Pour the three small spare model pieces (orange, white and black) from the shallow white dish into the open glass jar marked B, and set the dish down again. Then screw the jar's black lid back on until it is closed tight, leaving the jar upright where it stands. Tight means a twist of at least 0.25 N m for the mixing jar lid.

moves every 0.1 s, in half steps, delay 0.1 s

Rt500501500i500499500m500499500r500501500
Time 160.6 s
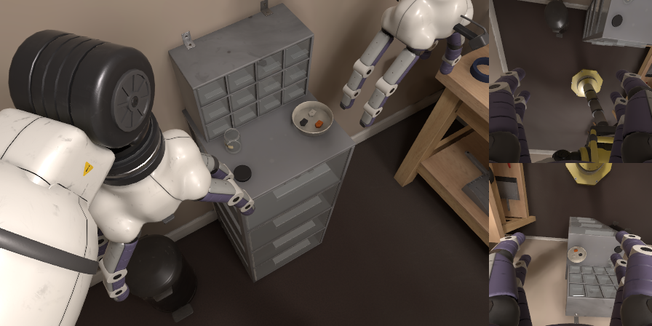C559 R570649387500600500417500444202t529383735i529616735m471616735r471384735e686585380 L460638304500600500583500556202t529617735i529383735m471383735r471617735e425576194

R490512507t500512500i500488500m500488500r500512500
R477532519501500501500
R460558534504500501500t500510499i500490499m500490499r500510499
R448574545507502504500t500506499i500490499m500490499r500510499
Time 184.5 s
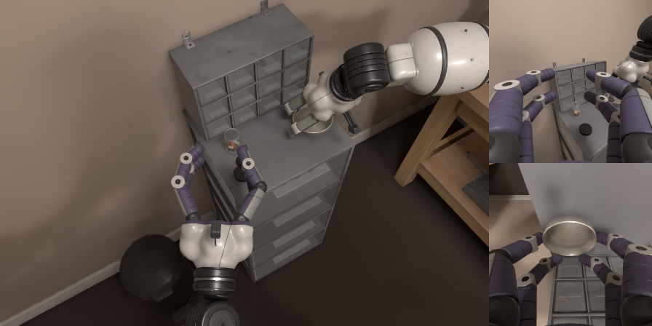C559 R533716425477589540412499452109t529431734i529566735m471533734r471467734e670648397 L473673359504486599599513498070t529548735i529452734m471453735r471548734e400654185

L516540501485502492500e498480511
L514536497485502492500e500484511
L513536498486502495500e499484507
L510528498488502495500
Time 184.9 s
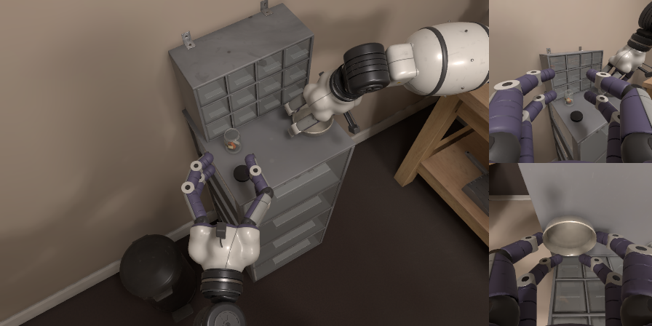C559 R533717424477589540412499452109t529431734i529566735m471533734r471467734e670648397 L477684358505496600600506495070t529548735i529452734m471453735r471548734e400651188

L508528497488502495500
L507526495490500496500
Re499500499 L506518497493500496500e500480508
L506516497494500497500e499480507
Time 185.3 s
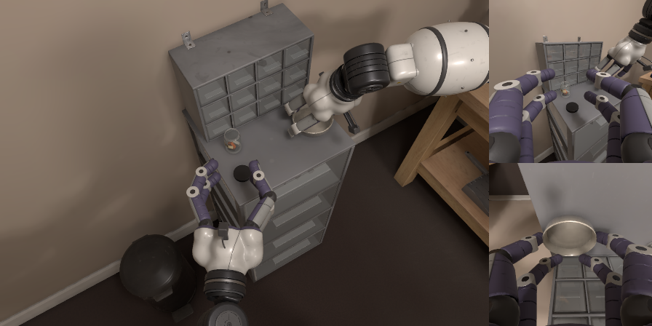C559 R533717424477589540413499452109t529431734i529566735m471533734r471467734e670648397 L479690358506503600600502494070t529548735i529452734m471453735r471548734e400650189

L504512498496500499500e499488504
L503506500496500499500
L503506500
hold
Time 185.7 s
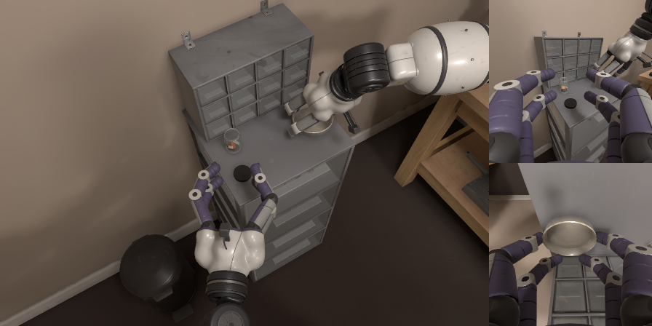C559 R533716424477589540413499452109t529431734i529566735m471533734r471467734e670647397 L480693357506507600600500494070t529548735i529452734m471453735r471548734e400647191

hold
hold
hold
Rt500528496i500459492m500501500r500499500 L502512510503496500500t500497500i500503500m500502500r500497500
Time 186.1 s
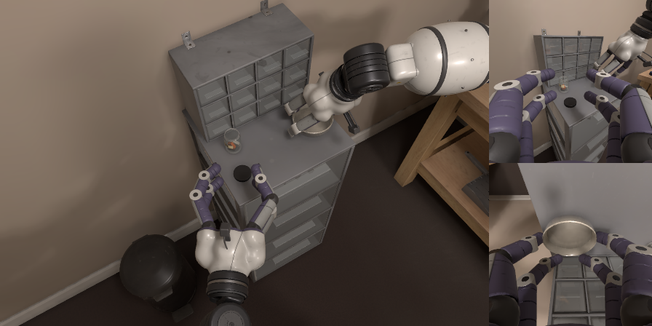C559 R533717424477589540413499452109t529431734i529566735m471533734r471467734e670648397 L480693357506507600600500494070t529548735i529452734m471453735r471548734e400647191

Rt500512499i500482498m500501500 L504522522503492500500t500494499i500508499m500508498r500492499
Rt500499500i500501500 L506528529506482500500t500498500i500502500m500502500r500498500
Rt500497500i500503500m500503500r500497500 L506526529506474500500
Rt500496500i500504500m500505500r500495500 L508524527504470501500e522532615
